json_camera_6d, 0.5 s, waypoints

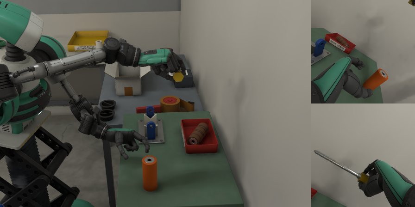R 65 -85 1044, 60 69 41, 80 -54 -25, 9, tips 14 35 122, 14 72 124, 6 45 62, -10 43 56, -22 41 51. L -69 175 1186, 50 68 -53, -84 26 -47, 70, tips 15 -4 125, 24 -90 126, 6 -89 126, -10 -40 66, -21 -39 60. Camera 819, -1 -88 -48
{"right": {"position": [0.065, -0.085, 1.044], "rotation": [-0.045, -0.477, 0.878, 0.802, -0.541, -0.253], "gripper": 0.009, "thumb": [0.014, 0.035, 0.122], "index": [0.014, 0.072, 0.124], "middle": [0.006, 0.045, 0.062], "ring": [-0.010, 0.043, 0.056], "little": [-0.022, 0.041, 0.051]}, "left": {"position": [-0.069, 0.175, 1.186], "rotation": [0.182, -0.685, -0.705, -0.845, 0.258, -0.469], "gripper": 0.070, "thumb": [0.015, -0.004, 0.125], "index": [0.024, -0.090, 0.126], "middle": [0.006, -0.089, 0.126], "ring": [-0.010, -0.040, 0.066], "little": [-0.021, -0.039, 0.060]}}

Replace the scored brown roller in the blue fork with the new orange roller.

{"right": {"position": [0.065, -0.086, 1.044], "rotation": [-0.045, -0.479, 0.877, 0.801, -0.541, -0.254], "gripper": 0.000, "thumb": [0.021, 0.074, 0.099], "index": [0.027, 0.015, 0.088], "middle": [0.006, 0.045, 0.062], "ring": [-0.011, 0.043, 0.056], "little": [-0.021, 0.041, 0.051]}, "left": {"position": [-0.022, 0.240, 1.145], "rotation": [0.182, -0.685, -0.706, -0.845, 0.258, -0.469], "gripper": 0.070, "thumb": [0.015, -0.004, 0.125], "index": [0.024, -0.090, 0.126], "middle": [0.006, -0.089, 0.126], "ring": [-0.010, -0.040, 0.066], "little": [-0.021, -0.039, 0.060]}}
